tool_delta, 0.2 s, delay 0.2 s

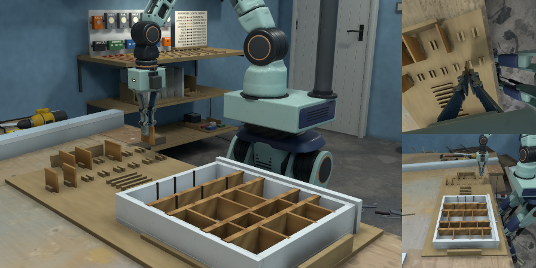R -157 367 1394, -1 100 1, 71 0 70, 5. Base. Camera 1268, 0 26 96, 100 -1 0

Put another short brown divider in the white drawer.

R414488462499499500495 B500500500
